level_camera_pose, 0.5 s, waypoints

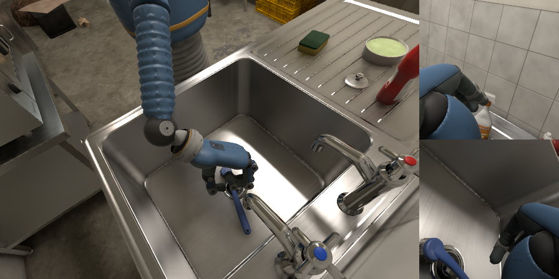R 3 649 254, 12 91 -40, 97 -1 26, 23, tips 29 41 176, 31 109 178, 11 70 120, -19 64 106. L 324 70 789, 6 68 -73, -98 17 7, 154, tips 26 17 196, 37 -167 198, 7 -168 200, -22 -169 194. Camera 743, -9 82 56, 99 11 0
R501662313512591460597499526023t500500500i500500500m500500500r500500500 L581518447506568427402517507154t500500500i500500500m500500500r500500500

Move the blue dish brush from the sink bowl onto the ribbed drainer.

R501673316512591459596500528024i500501500m499500500
